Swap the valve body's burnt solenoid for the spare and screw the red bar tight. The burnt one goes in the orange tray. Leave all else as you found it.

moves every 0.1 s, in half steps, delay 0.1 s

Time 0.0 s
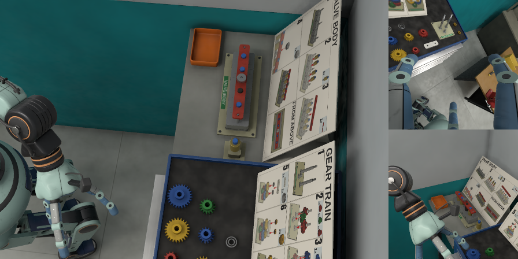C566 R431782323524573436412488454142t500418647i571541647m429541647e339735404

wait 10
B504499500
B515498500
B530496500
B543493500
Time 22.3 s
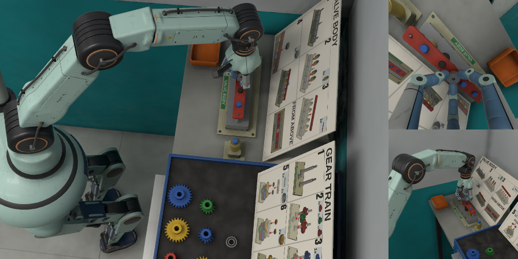C566 R521838443500600500471500596020t500482646i516509646m484509646e438757420

R501498502499390498500
R500498500498390501500
R500498500498392501500
R500498500500392500500
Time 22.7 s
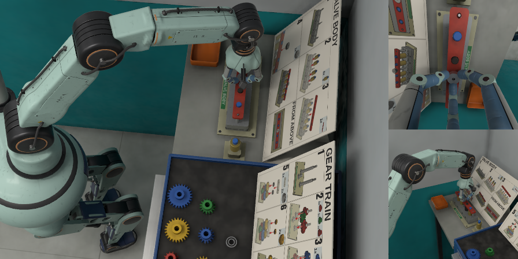C566 R521838443500600500410500544020t500483646i516509646m484509646e438757420

R500498500500414500500
R500498500500458500500
Rt500510496i488493494m513493493
Rt500508497i491494496m510494495
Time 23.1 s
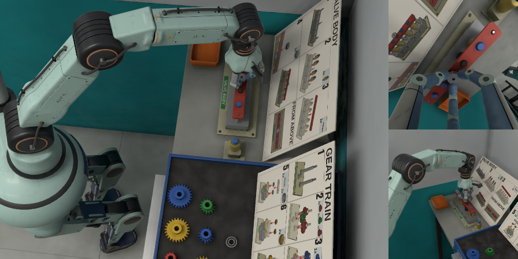C566 R521838443500600500400500496020t500483646i516509646m484509646e439757420

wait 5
Rt500504498i495497497m506497497
Rt500501500i499500500m501500500
Rt500498500i502501500m498501500
Rt500496500i504502500m497502500
hold
Rt500497500i502501500
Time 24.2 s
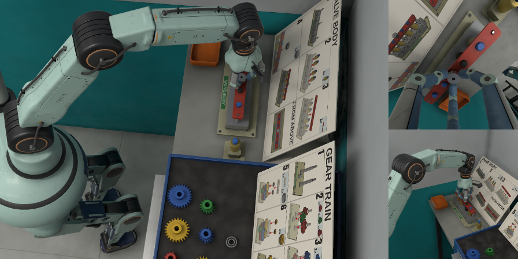C566 R521838443500600500400500496027t500479646i519511646m481510646e438757420

Rt500498500m499501500
hold
R500500500500524500500t500499500
R500500500500568500500
R498500501500598500500m500501500
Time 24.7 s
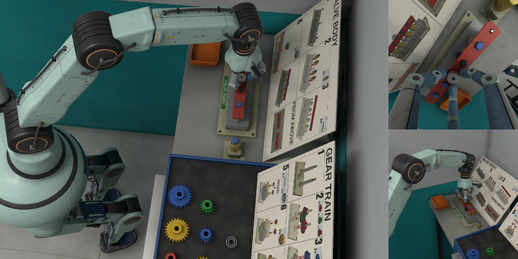C566 R521838443500600500400500503030t500477646i520512646m480511646e438757420

R498500501500608500500i501500500
R500500500500610500500
R502500499500610500500
R500500500500610500500
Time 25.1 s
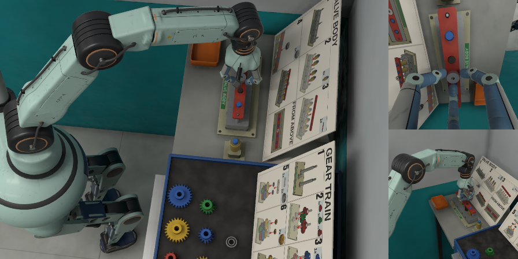C566 R521838443500600500432500573031t500476646i520512646m480512646e438757420

R500500500500608500500
R500500500500610500500
R500500500502610499500
R500500500502610499500
